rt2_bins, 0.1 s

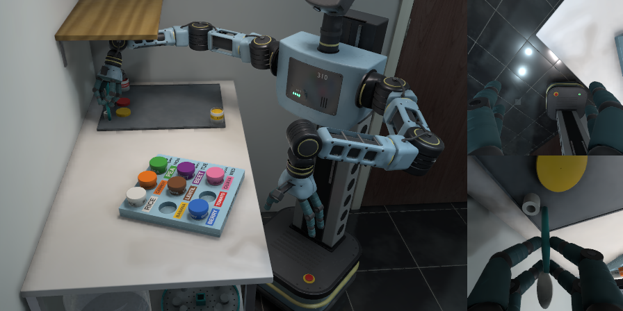R 486 -631 912, 54 20 -82, -35 94 0, 6, tips 19 -10 131, 19 12 131, -19 7 131, -19 -4 131. L 532 237 949, 0 0 -100, 0 -100 0, 112, tips 19 66 131, 19 -66 131, -19 -66 131, -19 66 131. Base. Camera 1218 635 1676, -61 -53 -58, -67 74 2

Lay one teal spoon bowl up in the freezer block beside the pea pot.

0 128 130 133 128 128 128 255 128 128 128 128 128 128 128 128 128 128 128 128 128 128 128 128 128 128 0 128 128 128 128 128 128 128 128 128 128 128 128 128 128 128
